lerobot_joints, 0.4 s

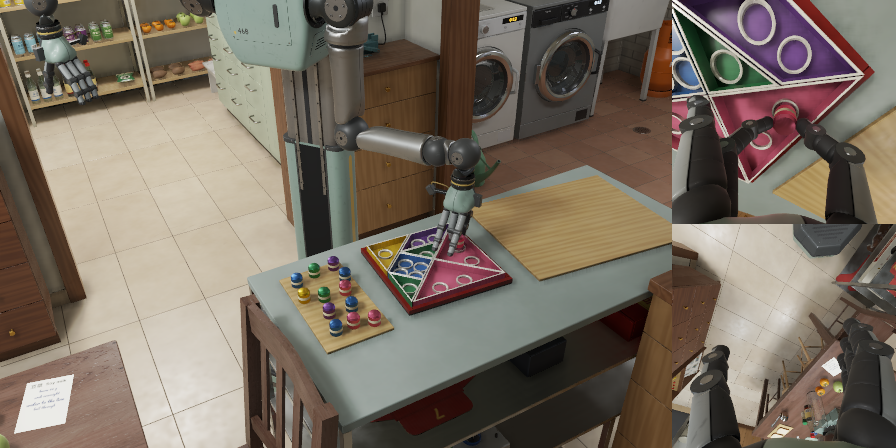R joints -29 135 26 108 -66 33 46, 490 -378 1253, 0 0 -100, 0 100 0, 126, tips 0 -75 145, 23 74 147, 0 74 147, -23 74 147. L joints 2 -4 79 104 -1 -100 -84, 165 593 876, 4 -1 -100, -99 10 -4, 25, tips 0 23 145, 23 -89 140, 0 -19 146, -23 -93 137. Torso joints 907. Base. Camera 1507 1041 1817, -72 -44 -54, -49 87 -6
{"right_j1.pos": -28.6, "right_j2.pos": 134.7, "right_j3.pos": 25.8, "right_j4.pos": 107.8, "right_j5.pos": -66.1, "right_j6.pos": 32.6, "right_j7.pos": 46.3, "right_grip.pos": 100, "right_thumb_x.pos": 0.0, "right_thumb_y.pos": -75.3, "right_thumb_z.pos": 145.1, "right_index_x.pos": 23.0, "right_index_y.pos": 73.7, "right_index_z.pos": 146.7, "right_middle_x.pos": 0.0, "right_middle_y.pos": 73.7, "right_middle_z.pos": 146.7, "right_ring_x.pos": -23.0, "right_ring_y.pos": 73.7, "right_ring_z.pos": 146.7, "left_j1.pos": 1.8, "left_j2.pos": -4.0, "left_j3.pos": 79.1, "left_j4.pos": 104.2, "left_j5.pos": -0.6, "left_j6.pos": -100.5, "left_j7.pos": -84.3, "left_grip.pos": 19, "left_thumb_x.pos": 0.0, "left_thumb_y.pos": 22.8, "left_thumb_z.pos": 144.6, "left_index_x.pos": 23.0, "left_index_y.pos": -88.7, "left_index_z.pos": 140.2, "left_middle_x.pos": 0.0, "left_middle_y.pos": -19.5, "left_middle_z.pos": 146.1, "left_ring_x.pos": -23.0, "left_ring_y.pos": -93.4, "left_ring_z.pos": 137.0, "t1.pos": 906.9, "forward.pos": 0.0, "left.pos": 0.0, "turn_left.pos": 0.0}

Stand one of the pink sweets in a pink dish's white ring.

{"right_j1.pos": -28.6, "right_j2.pos": 134.7, "right_j3.pos": 25.8, "right_j4.pos": 107.8, "right_j5.pos": -66.1, "right_j6.pos": 32.6, "right_j7.pos": 46.3, "right_grip.pos": 100, "right_thumb_x.pos": 0.0, "right_thumb_y.pos": -75.3, "right_thumb_z.pos": 145.1, "right_index_x.pos": 23.0, "right_index_y.pos": 73.6, "right_index_z.pos": 146.8, "right_middle_x.pos": 0.0, "right_middle_y.pos": 73.6, "right_middle_z.pos": 146.8, "right_ring_x.pos": -23.0, "right_ring_y.pos": 73.6, "right_ring_z.pos": 146.8, "left_j1.pos": 1.7, "left_j2.pos": -4.0, "left_j3.pos": 79.2, "left_j4.pos": 103.0, "left_j5.pos": -0.7, "left_j6.pos": -99.2, "left_j7.pos": -84.3, "left_grip.pos": 20, "left_thumb_x.pos": 0.0, "left_thumb_y.pos": 23.8, "left_thumb_z.pos": 144.6, "left_index_x.pos": 23.0, "left_index_y.pos": -89.7, "left_index_z.pos": 140.2, "left_middle_x.pos": 0.0, "left_middle_y.pos": -20.6, "left_middle_z.pos": 146.2, "left_ring_x.pos": -23.0, "left_ring_y.pos": -93.8, "left_ring_z.pos": 136.9, "t1.pos": 906.9, "forward.pos": 0.1, "left.pos": -0.2, "turn_left.pos": 0.0}
